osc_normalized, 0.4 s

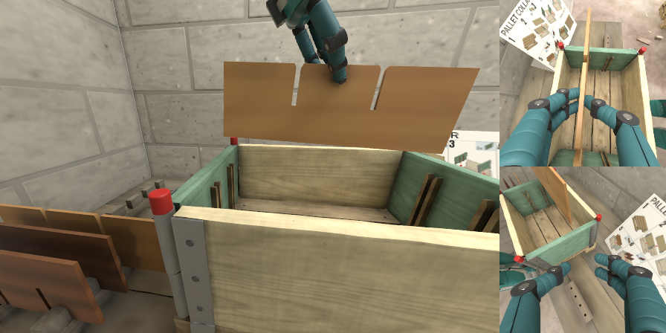R 407 -440 1099, 39 54 -74, 81 -58 0, 34, tips 0 -26 145, 12 25 147, -12 25 147. L 494 -111 1120, 1 -56 -83, -100 6 -5, 0, tips 0 8 144, 12 -9 146, -12 -8 146. Base. Head 3 20. Camera 201 5 1076, 94 5 -34, 5 -100 0

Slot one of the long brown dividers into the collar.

[0.000, 0.000, 0.000, 0.000, 0.000, 0.000, 0.45, 0.000, 0.000, 0.000, 0.000, 0.000, 0.000, 0.000, 0.000, 0.000, 0.001, -0.010, -0.042, 0.007, 0.001, -0.007, 1.00, 0.000, 0.000, 0.000, 0.000, 0.000, 0.000, 0.000, 0.000, 0.000, 0.000, 0.000, 0.000, 0.000, 0.000]
